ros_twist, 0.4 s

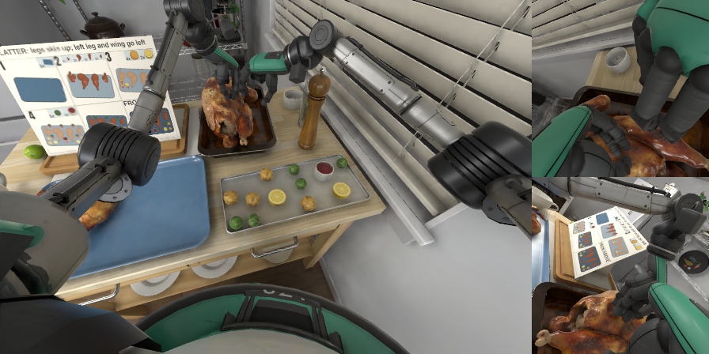R 579 118 201, 16 31 -94, 20 92 34, 44, tips 15 17 125, 24 76 126, 6 76 125, -10 40 66, -22 39 59. L 621 208 171, -23 5 -97, -88 42 23, 5, tips 15 -38 122, 23 -58 124, 6 -58 124, -10 -40 65, -21 -39 59. Base. Head 9 50. Camera 96 11 480, 59 10 -80, 15 -99 -1

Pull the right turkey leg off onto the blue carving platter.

right_twist: {linear: {x: -0.060, y: 0.048, z: -0.156}, angular: {x: -0.23, y: -0.35, z: 0.56}}
right_gripper: {position: 0.044}
right_thumb: {thumb_x: 0.000, thumb_y: 0.000, thumb_z: 0.000}
right_index: {index_x: 0.000, index_y: 0.000, index_z: 0.000}
right_middle: {middle_x: 0.000, middle_y: 0.000, middle_z: 0.000}
right_ring: {ring_x: 0.000, ring_y: 0.000, ring_z: 0.000}
right_little: {little_x: 0.000, little_y: 0.000, little_z: 0.000}
left_twist: {linear: {x: 0.000, y: 0.000, z: 0.000}, angular: {x: 0.00, y: 0.01, z: -0.03}}
left_gripper: {position: 0.014}
left_thumb: {thumb_x: 0.000, thumb_y: 0.000, thumb_z: 0.000}
left_index: {index_x: 0.000, index_y: 0.000, index_z: 0.000}
left_middle: {middle_x: 0.000, middle_y: 0.000, middle_z: 0.000}
left_ring: {ring_x: 0.000, ring_y: 0.000, ring_z: 0.000}
left_little: {little_x: 0.000, little_y: 0.000, little_z: 0.000}
cmd_vel: {linear: {x: 0.000, y: 0.000}, angular: {z: 0.000}}
head: {pan: 0.00, tilt: 0.00}
